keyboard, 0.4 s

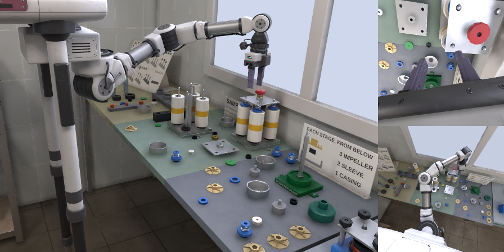R 265 316 1276, 0 100 0, 68 0 73, 52. Base. Camera 588, 1 36 93, 100 -4 0

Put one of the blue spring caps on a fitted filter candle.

> d68 f41 s43 e9
